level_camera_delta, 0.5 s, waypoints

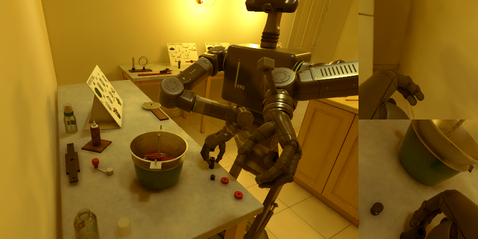R 169 543 763, 0 100 0, -100 0 -9, 20, tips 15 28 124, 24 62 126, 6 65 125, -10 40 66, -21 39 60. L 149 253 331, -69 64 -35, -45 0 89, 44, tips 15 -17 124, 24 -76 125, 6 -77 125, -10 -40 66, -22 -40 59. Base. Camera 584, 2 43 90, 100 -5 0

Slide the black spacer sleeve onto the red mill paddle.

R499500500500500500480t500511498i500494500m500494499r500500498l500500499 L500500500500500500499t500500500i500500500m500500500r500500499l500500499 B500500500
